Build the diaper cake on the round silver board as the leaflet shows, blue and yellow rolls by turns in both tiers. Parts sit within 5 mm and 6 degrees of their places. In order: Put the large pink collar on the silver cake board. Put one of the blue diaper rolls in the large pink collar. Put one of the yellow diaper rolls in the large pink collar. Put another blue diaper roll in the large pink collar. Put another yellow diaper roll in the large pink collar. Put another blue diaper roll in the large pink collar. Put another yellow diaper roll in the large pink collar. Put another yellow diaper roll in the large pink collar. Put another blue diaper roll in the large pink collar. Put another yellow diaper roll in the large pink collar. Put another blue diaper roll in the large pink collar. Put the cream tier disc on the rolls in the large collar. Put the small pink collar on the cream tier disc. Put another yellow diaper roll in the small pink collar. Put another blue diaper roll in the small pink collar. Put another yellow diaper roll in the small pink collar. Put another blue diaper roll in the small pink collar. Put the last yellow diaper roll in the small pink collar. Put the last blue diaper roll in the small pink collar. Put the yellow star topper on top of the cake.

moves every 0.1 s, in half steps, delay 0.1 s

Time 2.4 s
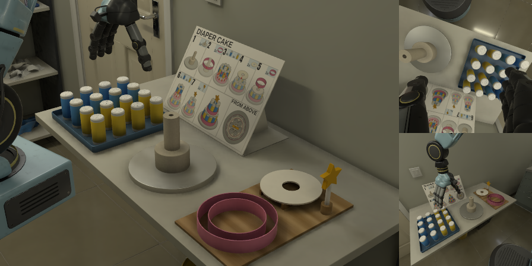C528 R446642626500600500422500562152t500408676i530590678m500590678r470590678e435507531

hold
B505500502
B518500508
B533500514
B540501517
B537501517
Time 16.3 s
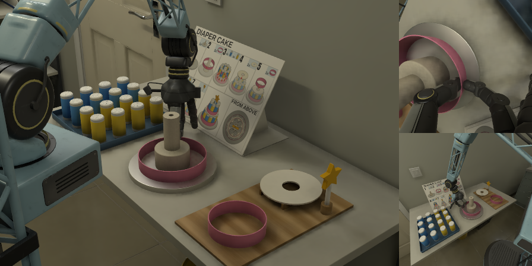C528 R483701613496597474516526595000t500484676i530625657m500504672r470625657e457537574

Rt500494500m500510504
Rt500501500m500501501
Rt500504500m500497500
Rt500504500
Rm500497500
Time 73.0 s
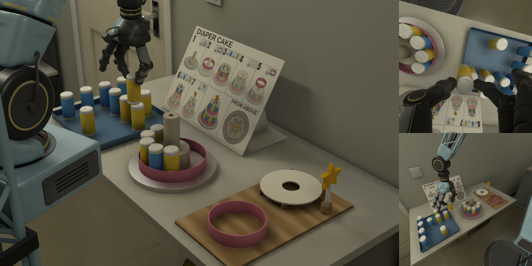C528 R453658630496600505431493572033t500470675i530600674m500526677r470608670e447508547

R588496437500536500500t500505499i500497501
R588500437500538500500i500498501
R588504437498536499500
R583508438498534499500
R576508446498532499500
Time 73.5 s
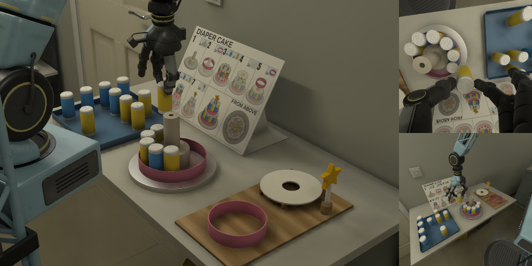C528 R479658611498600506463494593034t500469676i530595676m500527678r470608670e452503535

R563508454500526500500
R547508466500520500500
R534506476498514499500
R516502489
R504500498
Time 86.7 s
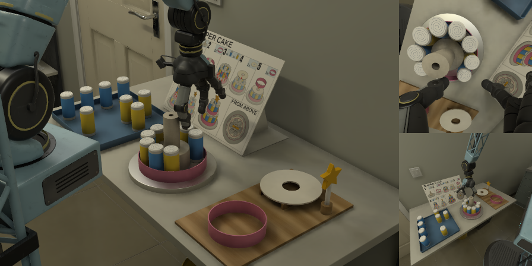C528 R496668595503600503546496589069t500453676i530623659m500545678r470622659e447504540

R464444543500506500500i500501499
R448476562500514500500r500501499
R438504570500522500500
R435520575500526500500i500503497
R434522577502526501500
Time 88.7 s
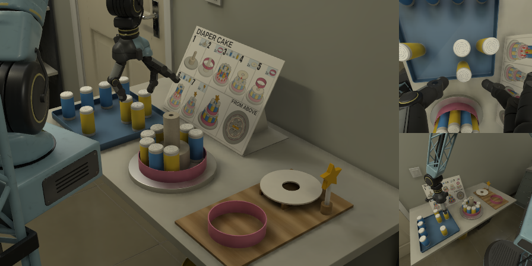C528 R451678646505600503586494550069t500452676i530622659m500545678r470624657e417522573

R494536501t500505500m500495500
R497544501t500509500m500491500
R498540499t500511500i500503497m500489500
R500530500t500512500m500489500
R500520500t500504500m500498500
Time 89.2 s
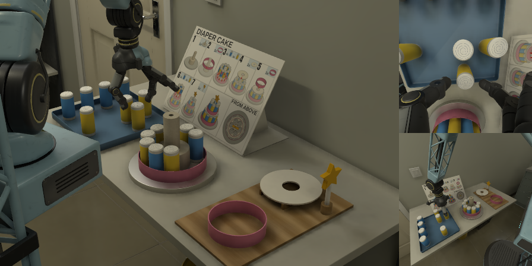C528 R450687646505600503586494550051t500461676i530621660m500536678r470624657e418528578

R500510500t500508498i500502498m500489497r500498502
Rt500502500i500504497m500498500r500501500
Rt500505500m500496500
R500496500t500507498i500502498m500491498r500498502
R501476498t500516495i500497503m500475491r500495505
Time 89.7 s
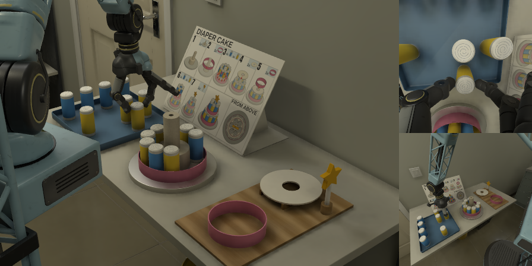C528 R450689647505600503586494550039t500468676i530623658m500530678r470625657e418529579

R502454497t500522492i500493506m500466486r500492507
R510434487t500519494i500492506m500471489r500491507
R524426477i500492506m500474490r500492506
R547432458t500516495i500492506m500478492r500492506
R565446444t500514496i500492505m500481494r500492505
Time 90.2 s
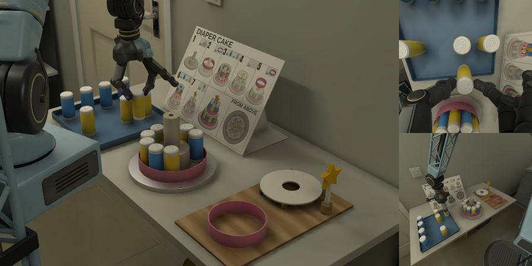C528 R454674643505600503586494550031t500471675i530614666m500525677r470613666e419518568

R573456435t500511497i500492505m500484495r500493505
R575462431t500510498i500492505m500485496r500496502
R575464428t500509498i500492505m500487496r500497502
R575464429t500508498m500488497r500499500
R573466427m500489497r500497501
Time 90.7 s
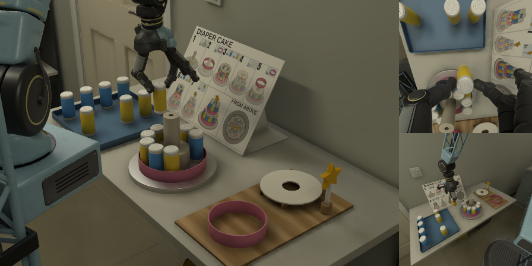C528 R472664626505600504586493550032t500470675i530603673m500526677r470605672e427509556

R571468424t500507498i500499500m500490497
R567472419t500506498m500491497r500495502
R561474413t500505499i500499500m500492498r500494503
R549482406i500497501r500494503
R537492405497502501500m500491497r500495502
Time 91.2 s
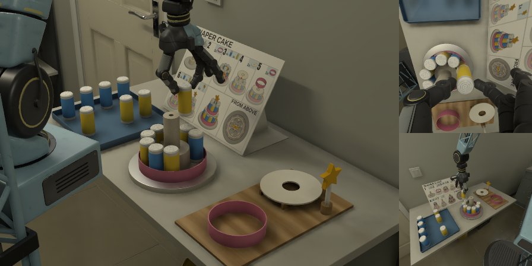C528 R491655605505600504586493551033t500470675i530599675m500527677r470600674e435502542

R525506414i500496501
R518518429
R511526452
R506528475
R501520491t500507498m500490497
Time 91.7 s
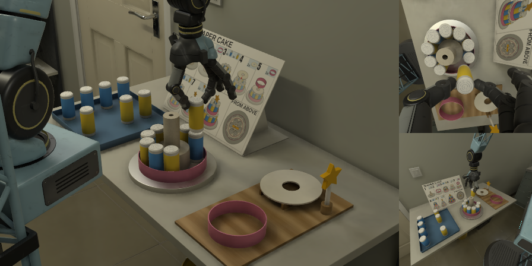C528 R497658583505600503586494550034t500469676i530594676m500527677r470595676e440499534

hold
hold
hold
hold
hold
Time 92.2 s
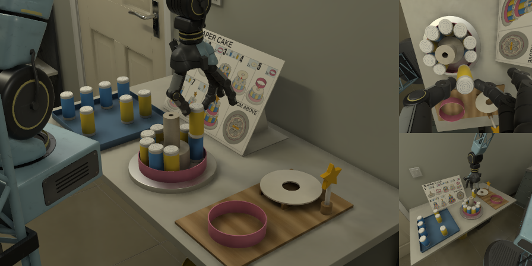C528 R497660583505600503586494550034t500469676i530594676m500527677r470595676e440499534

R500504504498500499500
R499510506
R499524506497500501500
R500538500
R500550500
R500554500
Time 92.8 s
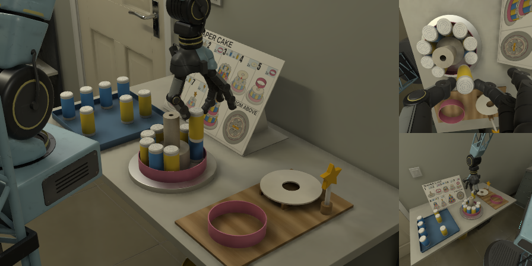C528 R497666584505600501586495550034t500469676i530594676m500527677r470595676e443503541

R499552502501500498500
R499548502
R500546500
R502546501
R502540501
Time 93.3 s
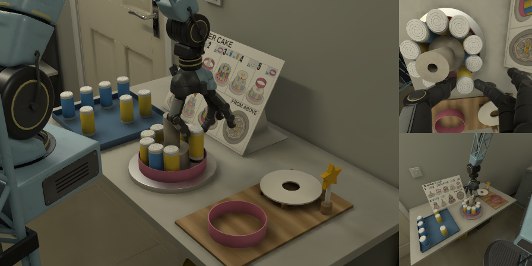C528 R497679584506600501586495550034t500469676i530594676m500527677r470595676e449509548

R500530500
R498516499
R500504500
hold
hold
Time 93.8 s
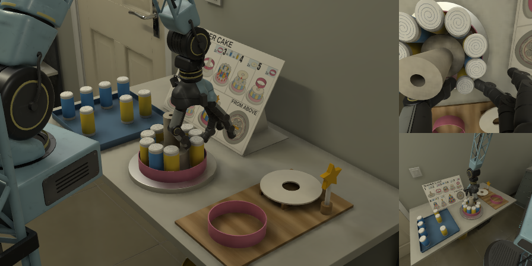C528 R497686585506600501586495550034t500469676i530594676m500527677r470595676e452513551

Rt500505499m500493498
R500502500t500502499m500497499
Rt500499500m500501500
hold
Rt500499500
Rt500499500m500501500
R500498500t500497500i500502499m500503500r500502499
R500492500t500492500i500511495m500507500r500511494
R498484499t500492500i500520489m500508500r500520489
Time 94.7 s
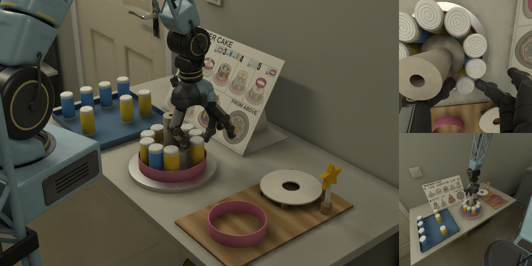C528 R497686585505600501586495550041t500466676i530595676m500531678r470596676e452513551

R498474499t500495500r500520488
R500462500i500515490m500503500r500517488
R500452500i500512492r500511492
R500444500i500510493r500508494
R500438500i500506495
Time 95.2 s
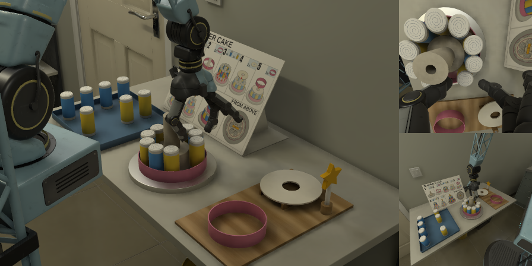C528 R497676584506600502586494550054t500460676i530620661m500537678r470622659e446506545

R502438501r500501499
R500446500i500502498
R499468502
Rr500502498
hold
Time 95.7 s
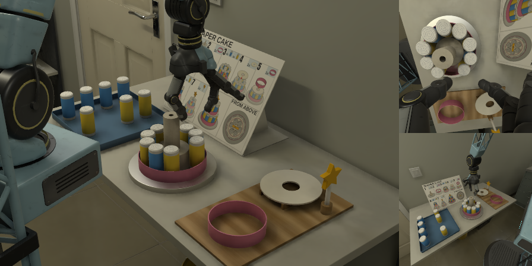C528 R497663584506600501586494550054t500460676i530623659m500537678r470622659e441501538

hold
Rr500503497
Re493504500
R500498500e489508495
Re490512486
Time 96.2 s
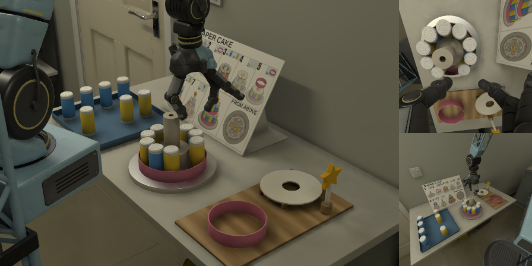C528 R497664584506600501586494550054t500460676i530623659m500537678r470622659e440502538

Re488516481
Re487520480
Re485522479
Re486524477
Re486526477
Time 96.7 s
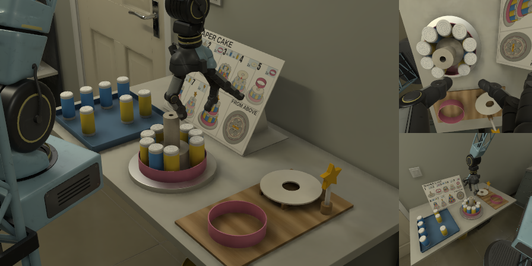C528 R497663584506600501586494550054t500460676i530623659m500537678r470622659e436507532

R500500500e487524480
R500502500e491520485
Re495516490
hold
hold
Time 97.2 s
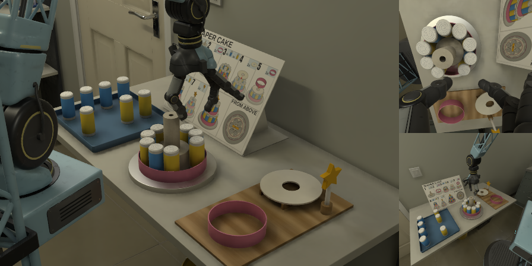C528 R497663584506600501586494550054t500460676i530623659m500537678r470622659e433512528

hold
hold
hold
R499480502t500499500m500501500
R496460507t500495500m500505500
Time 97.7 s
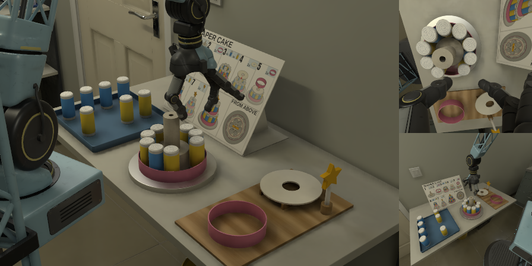C528 R497663584506600501586494550054t500460676i530623659m500537678r470622659e433511527

R483458527497506501500t500492500m500508500
R470472552494512501500
R460494576492516502500
R454510587490520501500
R452520590490520501500
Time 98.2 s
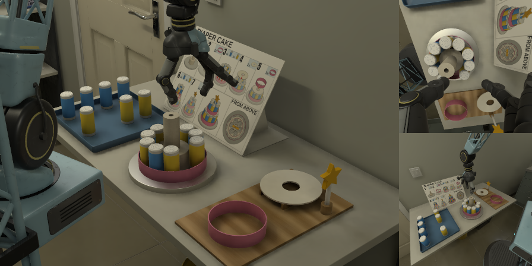C528 R491656595505600497590497543068t500454676i530623659m500545678r470622659e429512530

R451522592492520502500
R451520592491520504500
R452518590491520504500
R452520590492522502500
R452520590493522503500
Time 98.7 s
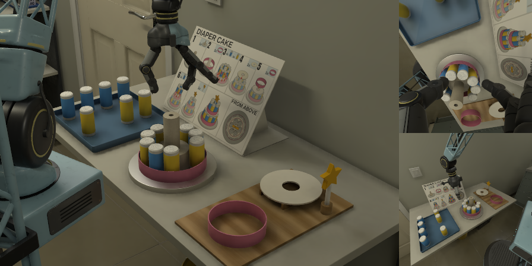C528 R478661619501599486597502525069t500453676i530623659m500545678r470622659e426522552

R452520590492520505500
R452520590492520505500
R452520590492522505500
R450520589492522505500
R450522589494520506500
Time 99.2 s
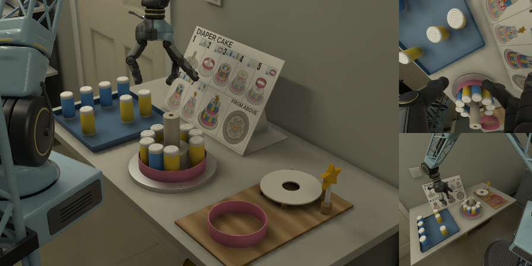C528 R463667647494597478600507501069t500453676i530623659m500545678r470622659e422542575

R450522589494520506500
R452520590494522506500
R452520590494522506500
R450522589495522509500
R451522587495522509500
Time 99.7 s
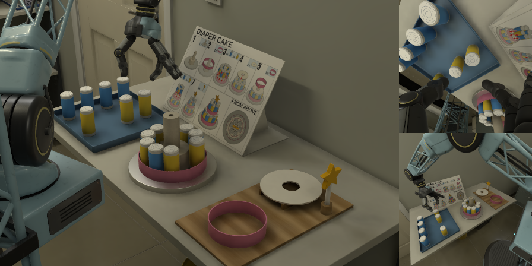C528 R451671669485595473598510482069t500453676i530623659m500545678r470622659e422559588

R457520581496520507500
R458518575496518507500
R462516566498518508500
R469516558499516506500
R474512550499512506500
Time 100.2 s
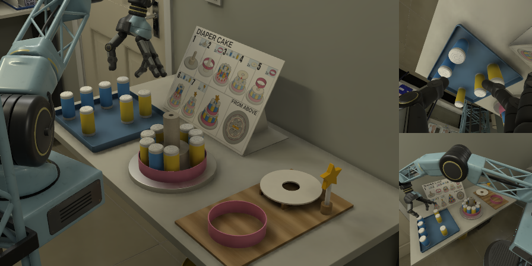C528 R439676690474592472592514463069t500453676i530623659m500545678r470622659e425587601

R478510540499510506500
R487508525500508504500
R496502510
hold
hold
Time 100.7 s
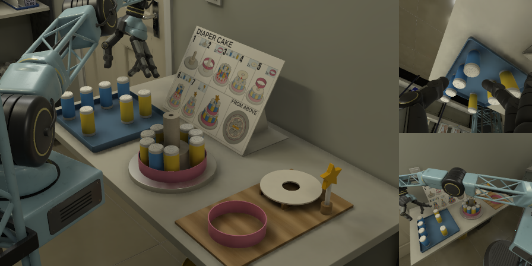C528 R434678699469591473588516455069t500453676i530623659m500545678r470622659e429607606

hold
R500500500
hold
R508504502
R514506504
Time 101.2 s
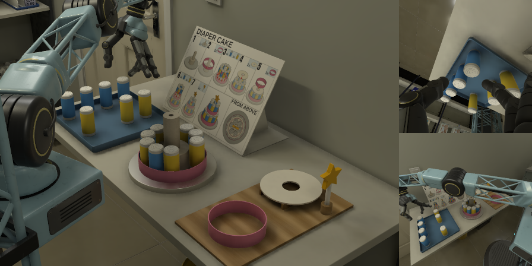C528 R435678699469591473588517455069t500453676i530623659m500545678r470622659e429607605

R512506503
hold
hold
hold
R501514498t500501500i500502498m500499500r500503498
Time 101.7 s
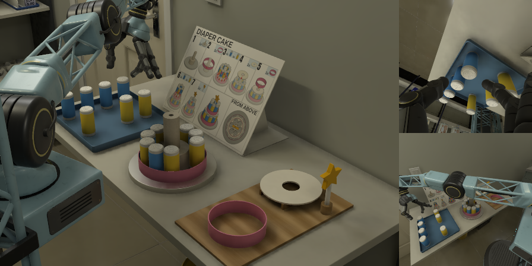C528 R437679700469591473588517455069t500453676i530623659m500545678r470622659e431613606

R501528498t500505500m500495500
R500534500t500508500m500492500
R500534500t500511500i500502498m500490500
R500526500t500512500m500489500
R500516500t500512500m500489500
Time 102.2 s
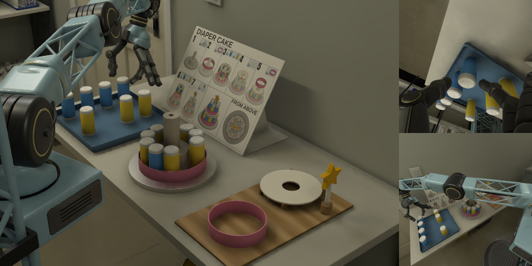C528 R437687700469591473588517455049t500463676i530622660m500535678r470624657e431615606

R502508501t500506499i500502498m500491499r500498502
Rt500501500i500503497m500500501r500501500
Rt500506498i500502498m500491498r500499501
R500496500t500515496i500499501m500478493r500495505
R501478498t500522493i500495504m500467487r500491507
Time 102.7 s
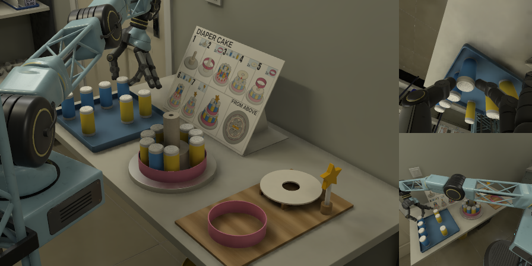C528 R437688700469591473588517455036t500469675i530620661m500528678r470622660e431616606

R503458495t500520494i500493506m500471489r500491507
R508450484500502500500i500492506m500474490r500492506e485428493
R513452475500506500500t500516495i500493505m500478492r500492505
R515452472500508500500t500511497i500495503m500483495r500492505
R521448461500508500500t500509498i500499501m500486496r500492505
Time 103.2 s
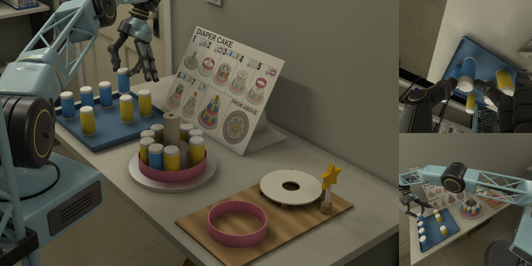C528 R438678696468591474587517453032t500471675i530608670m500526677r470609669e429601604

R525446452498508499500t500508498i500501499m500488497r500492505
R527440444499510497500t500506498m500490497r500492504
R532434437501512498500m500492498
R533426431500512500500t500505499m500492498r500496502
R534426429500512500500r500496502
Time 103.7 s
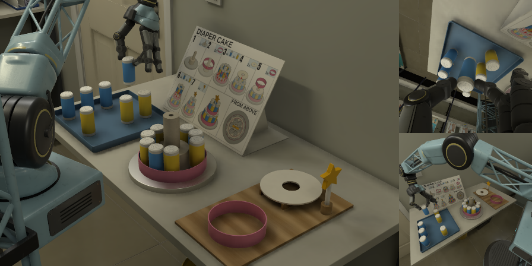C528 R446660679465591478581517444034t500470676i530603674m500528678r470598675e427566591

R535428428498512499500
R536432426498514499500
R537434424497514501500m500492498
R538436423497512501500m500493498
R539440421498512499500t500505499i500506496r500500499e498434442
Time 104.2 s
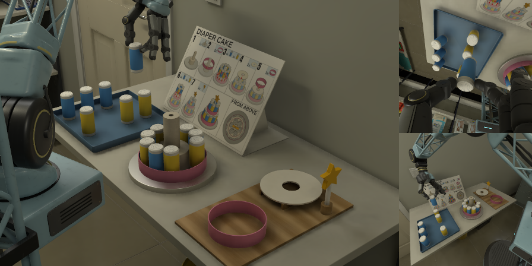C528 R454644661463591482574517435035t500470676i530603674m500528678r470595676e427547578

R540446416498512499500r500501499e496438441
R541450415497512501500r500502499e502444440
R542458413497512501500e505448439
R543464411498512499500e505452439
R545472408498512499500e505458439
